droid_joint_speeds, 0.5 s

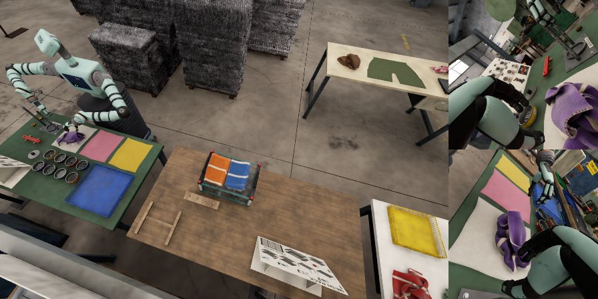R joints 42 86 -40 138 102 -57 13, 348 -195 982, 0 0 -100, 45 89 0, 40, tips 13 13 104, 17 66 105, 3 66 105. L joints 44 59 -48 125 70 -45 18, 429 72 953, 21 -28 -94, -42 84 -35, 40, tips 12 -13 104, 17 -66 105, 4 -66 105. Torso joints 266. Base. Camera 962 1454 2125, -52 -13 -85, -28 96 2

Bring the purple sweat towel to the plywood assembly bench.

[0.00, 0.00, 0.00, 0.00, 0.00, 0.00, 0.00, 0.50, 0.000, 0.000, 0.000, 0.000, 0.000, 0.000, 0.000, 0.000, 0.000, -0.79, -0.23, 0.30, 0.31, -0.95, 0.18, 0.29, 0.50, 0.000, 0.000, 0.000, 0.000, 0.000, 0.000, 0.000, 0.000, 0.000, 0.000, 0.000, 0.000, 0.000]
